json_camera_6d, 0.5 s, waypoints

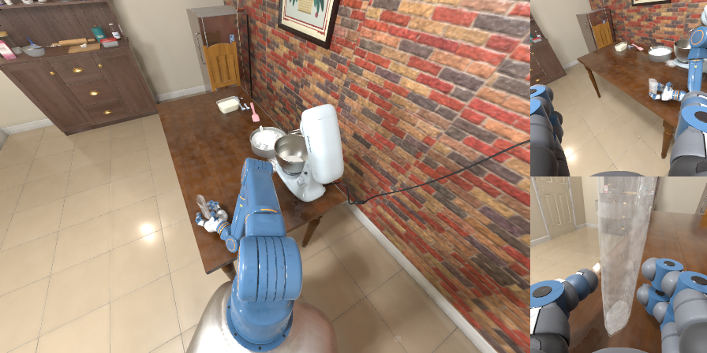R -272 160 876, -73 -47 49, 68 -56 48, 39, tips 0 -31 116, 16 31 118, -15 30 118. L -522 221 246, 15 -61 78, 98 21 -2, 115, tips 0 72 116, 15 -71 117, -15 -71 117. Camera 826, 0 -65 -76
{"right": {"position": [-0.272, 0.160, 0.876], "rotation": [-0.049, -0.684, -0.728, 0.677, -0.558, 0.479], "gripper": 0.039, "thumb": [0.000, -0.031, 0.116], "index": [0.016, 0.031, 0.118], "middle": [-0.015, 0.030, 0.118]}, "left": {"position": [-0.522, 0.221, 0.246], "rotation": [0.151, -0.764, -0.627, 0.977, 0.213, -0.024], "gripper": 0.115, "thumb": [0.000, 0.072, 0.116], "index": [0.015, -0.071, 0.117], "middle": [-0.015, -0.071, 0.117]}}

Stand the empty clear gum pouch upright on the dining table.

{"right": {"position": [-0.267, 0.167, 0.870], "rotation": [-0.049, -0.684, -0.728, 0.677, -0.558, 0.479], "gripper": 0.056, "thumb": [0.000, -0.043, 0.116], "index": [0.015, 0.041, 0.117], "middle": [-0.015, 0.041, 0.118]}, "left": {"position": [-0.522, 0.221, 0.246], "rotation": [0.151, -0.764, -0.627, 0.977, 0.213, -0.024], "gripper": 0.115, "thumb": [0.000, 0.072, 0.116], "index": [0.015, -0.071, 0.117], "middle": [-0.015, -0.071, 0.117]}}
